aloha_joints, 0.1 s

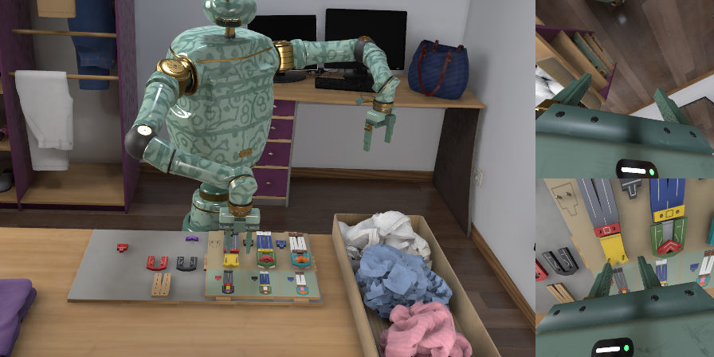R joints 69 54 -86 95 98 -89 110, 460 -316 78, 1 -1 -100, 67 75 0, 45. L joints 107 61 -108 105 124 -98 73, 456 326 239, 0 0 -100, 0 100 0, 110. Torso joints 381. Base. Camera 1563 -1374 1042, -62 65 -43, 71 71 6
[1.863, 1.056, -1.878, 1.826, 2.157, -1.706, 1.271, 1.00, 1.205, 0.949, -1.501, 1.658, 1.718, -1.547, 1.926, 0.41, 0.381, 0.000, 0.000, 0.000]

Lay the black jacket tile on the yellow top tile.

[1.864, 1.056, -1.878, 1.827, 2.156, -1.706, 1.272, 1.00, 1.146, 1.147, -1.490, 1.788, 1.697, -1.479, 1.847, 0.58, 0.381, 0.000, 0.000, 0.000]
